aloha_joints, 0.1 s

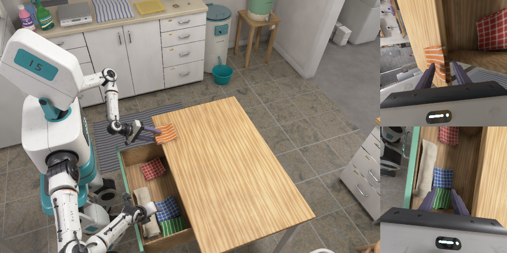R joints 15 93 -58 130 56 -26 -42, 339 -296 780, 38 34 -86, 91 0 41, 47. L joints 67 37 -115 125 -3 -87 20, 468 134 810, 82 0 -57, -57 0 -82, 56. Torso joints 348. Base. Camera 290 -924 2077, 23 63 -75, 94 -33 1
[1.176, 0.647, -2.008, 2.186, -0.055, -1.513, 0.351, 0.43, 0.269, 1.627, -1.013, 2.277, 0.969, -0.454, -0.742, 0.36, 0.348, 0.000, 0.000, 0.000]

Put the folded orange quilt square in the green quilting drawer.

[1.175, 0.646, -2.008, 2.187, -0.055, -1.515, 0.351, 0.34, 0.269, 1.628, -1.013, 2.277, 0.969, -0.454, -0.742, 0.36, 0.348, 0.000, 0.000, 0.000]
